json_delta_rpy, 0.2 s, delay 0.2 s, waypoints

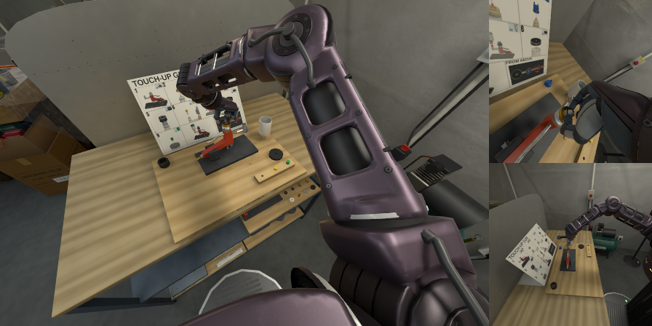R 597 -111 1026, -1 0 -100, 44 -90 0, 5, tips 14 27 90, 15 50 91, 6 38 53, -9 35 48, -18 35 43. Base. Camera 126 -24 1380, 61 -20 -77, -31 -95 0

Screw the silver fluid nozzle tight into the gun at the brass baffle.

{"arm": {"position": {"x": -0.6, "y": -0.2, "z": -0.7}, "rotation": {"roll": 0.1, "pitch": 0.0, "yaw": -1.3}, "grip": 0.05, "thumb": {"thumb_x": -0.3, "thumb_y": -1.1, "thumb_z": 0.1}, "index": {"index_x": 0.0, "index_y": 0.9, "index_z": 0.1}, "middle": {"middle_x": 0.0, "middle_y": 0.0, "middle_z": -0.1}, "ring": {"ring_x": 0.7, "ring_y": -0.7, "ring_z": 0.6}, "little": {"little_x": 0.5, "little_y": -0.8, "little_z": 0.6}}, "base": {"forward": 0.1, "left": 0.0, "turn_left": 0.0}}
